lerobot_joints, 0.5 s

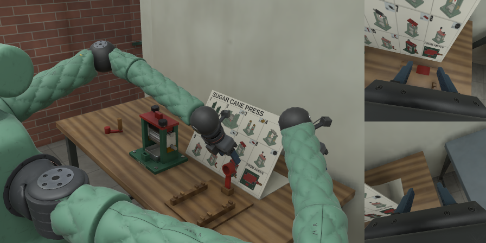R joints 94 86 -84 114 -113 76 51, 718 -619 205, 54 -20 -82, -35 -94 0, 58. L joints 108 -4 -101 99 -110 75 94, 665 -353 164, 55 -15 -82, -26 -97 0, 62. Torso joints 564. Base. Camera -270 -845 784, 73 54 -42, 60 -80 0
{"right_j1.pos": 93.9, "right_j2.pos": 85.5, "right_j3.pos": -83.8, "right_j4.pos": 114.4, "right_j5.pos": -112.6, "right_j6.pos": 76.0, "right_j7.pos": 50.9, "right_grip.pos": 53, "left_j1.pos": 108.0, "left_j2.pos": -3.7, "left_j3.pos": -100.8, "left_j4.pos": 99.3, "left_j5.pos": -110.5, "left_j6.pos": 74.9, "left_j7.pos": 93.8, "left_grip.pos": 57, "t1.pos": 563.8, "forward.pos": 0.0, "left.pos": 0.0, "turn_left.pos": 0.0}

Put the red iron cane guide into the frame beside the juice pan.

{"right_j1.pos": 93.8, "right_j2.pos": 85.5, "right_j3.pos": -83.8, "right_j4.pos": 114.4, "right_j5.pos": -112.7, "right_j6.pos": 75.9, "right_j7.pos": 50.9, "right_grip.pos": 53, "left_j1.pos": 106.9, "left_j2.pos": -4.1, "left_j3.pos": -102.4, "left_j4.pos": 99.4, "left_j5.pos": -112.0, "left_j6.pos": 73.9, "left_j7.pos": 95.1, "left_grip.pos": 57, "t1.pos": 564.4, "forward.pos": -0.1, "left.pos": 0.0, "turn_left.pos": 0.0}
